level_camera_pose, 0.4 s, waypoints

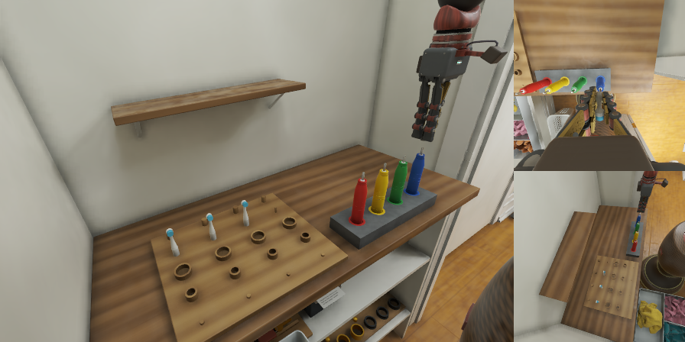R 388 222 564, -1 100 0, 86 1 50, 11. Base. Camera 432, -3 47 88, 100 7 0
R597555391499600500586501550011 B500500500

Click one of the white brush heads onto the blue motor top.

R598558391500600499586500550000
